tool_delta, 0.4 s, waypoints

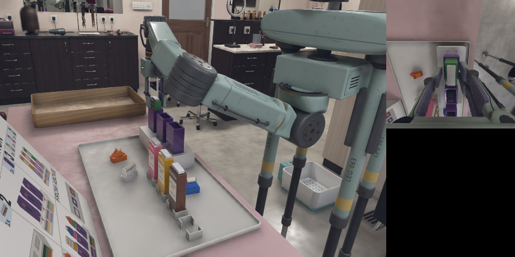R -115 330 986, 0 100 0, 89 0 45, 37. Base. Camera 1343, 2 40 92, 100 -5 0

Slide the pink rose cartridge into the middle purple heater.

R500500495500500500501 B500500500
